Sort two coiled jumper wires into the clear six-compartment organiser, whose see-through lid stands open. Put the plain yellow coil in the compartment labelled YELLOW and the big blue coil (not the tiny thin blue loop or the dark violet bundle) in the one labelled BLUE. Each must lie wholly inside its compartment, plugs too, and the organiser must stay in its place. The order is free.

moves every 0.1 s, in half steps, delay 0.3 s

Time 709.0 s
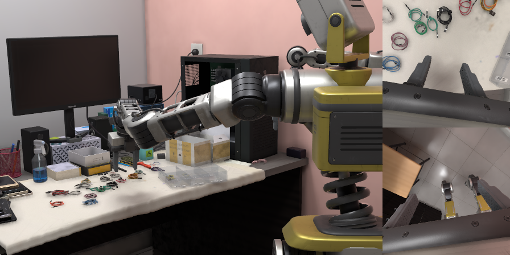C512 R576584634500600500600500493110e645537616 L440621662490597523591500542054e468570581

L437518435490498497500
L448530449492498496500
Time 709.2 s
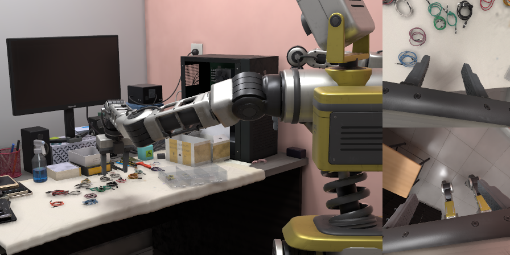C512 R576584634500600500600500493110e645537616 L432621653491598519590500544059e466568577

L469536473
L488534494
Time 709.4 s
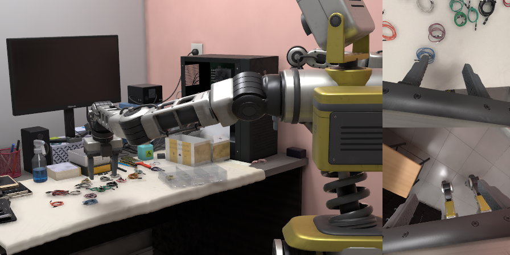C512 R576584634500600500600500493110e645537616 L426622647492598517589500545063e464567574

L498520504
hold
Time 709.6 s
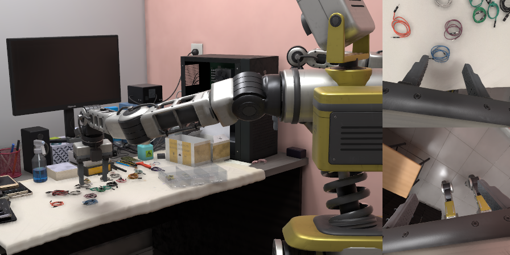C512 R576584634500600500600500493110e645537616 L418625639494599513589500545063e464566574

hold
L501516502498500501496
